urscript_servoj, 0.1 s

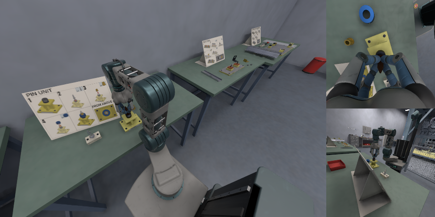R joints 24 -21 -13 116 0 76 -109, 475 -85 135, 0 0 -100, -27 96 0, 10, tips 0 -14 157, 13 0 157, 0 15 157, -16 0 157. Torso joints 514. Base. Camera -5 104 628, 47 -51 -72, -74 -68 0
servoj([0.4236, -0.3603, -0.2219, 2.0329, 0.0024, 1.3325, -1.9052])
rq_move(239)
set_thumb([0.000, -0.014, 0.157])
set_index([0.013, 0.000, 0.157])
set_middle([0.000, 0.015, 0.157])
set_ring([-0.016, 0.000, 0.157])
set_torso([0.514])
set_base([0.000, 0.000, 0.0000])

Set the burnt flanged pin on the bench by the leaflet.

servoj([0.4198, -0.3575, -0.2268, 1.9688, 0.0041, 1.4003, -1.9059])
rq_move(255)
set_thumb([0.000, 0.005, 0.145])
set_index([-0.015, 0.000, 0.136])
set_middle([0.000, -0.016, 0.136])
set_ring([0.015, 0.000, 0.136])
set_base([0.000, 0.000, -0.0002])
